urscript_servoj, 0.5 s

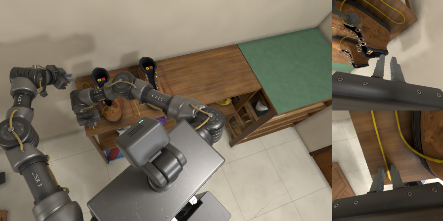R joints 75 -7 -112 53 -65 0 -6, 550 -8 14, 0 0 -100, -36 -93 0, 18. L joints 90 0 -98 41 -49 27 52, 711 -56 255, 14 -63 -77, 99 4 14, 15. Torso joints 839. Base. Camera 22 92 1196, 24 -36 -90, -69 -72 10
servoj([1.3137, -0.1297, -1.9597, 0.9223, -1.1348, -0.0006, -0.0988]) # right
rq_move(213) # right
servoj([1.5665, -0.0082, -1.7179, 0.7086, -0.8497, 0.4792, 0.9002]) # left
rq_move(220) # left
set_torso([0.839])
set_base([0.000, 0.000, 0.0000])

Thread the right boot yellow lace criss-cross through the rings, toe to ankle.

servoj([1.3087, -0.1332, -1.9637, 0.9111, -1.1298, 0.0014, -0.1048]) # right
rq_move(255) # right
servoj([1.5663, -0.0093, -1.7190, 0.7058, -0.8493, 0.4811, 0.8993]) # left
set_base([0.000, 0.000, 0.0001])
